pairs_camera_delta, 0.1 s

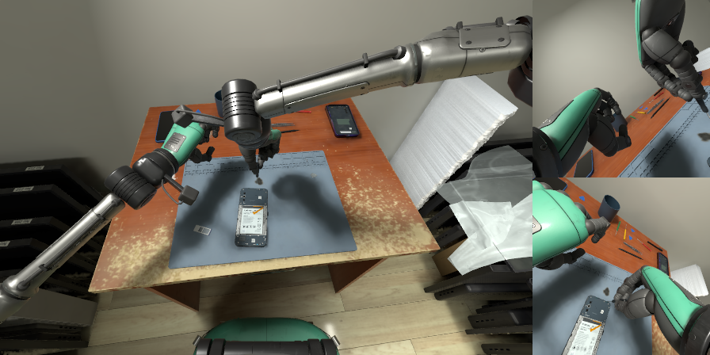R -27 -26 509, 2 70 71, 18 -70 69, 0, tips 12 38 124, 21 48 122, 4 55 123, -9 33 67, -19 34 62. L -128 -88 552, 34 -6 94, -29 94 17, 10, tips 17 -29 107, 18 -65 108, 6 -43 74, -10 -40 66, -21 -40 60. Base. Head 0 44. Camera 1257, 0 -60 -80

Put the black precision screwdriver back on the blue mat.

R: position x=+21 y=+4 z=-1 rotation rx=+1.0 ry=-10.7 rz=+4.9 grip=+1 thumb thumb_x=-1 thumb_y=+8 thumb_z=-3 index index_x=+0 index_y=-1 index_z=+0 middle middle_x=+1 middle_y=-6 middle_z=-3 ring ring_x=+0 ring_y=+0 ring_z=+0 little little_x=+1 little_y=+0 little_z=+0 | L: position x=+35 y=+20 z=-8 rotation rx=-10.5 ry=+6.1 rz=-5.2 grip=-1 thumb thumb_x=+0 thumb_y=+0 thumb_z=+0 index index_x=+0 index_y=+1 index_z=+0 middle middle_x=+0 middle_y=+0 middle_z=+0 ring ring_x=+0 ring_y=+0 ring_z=-1 little little_x=+0 little_y=+0 little_z=+0 | base forward=+0 left=+0 turn_left=+0.0 | head pan=+0.1 tilt=+0.0
